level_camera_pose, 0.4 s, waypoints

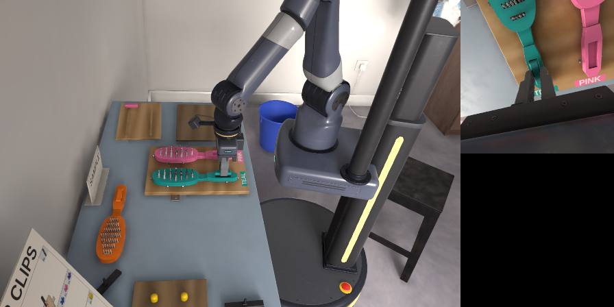R 33 669 750, 0 100 0, -9 0 100, 13. Base. Camera 717, 5 63 77, 100 -8 0
R508667438500600500491500600013 B500500500

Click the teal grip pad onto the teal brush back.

R508670438500600500491500600000
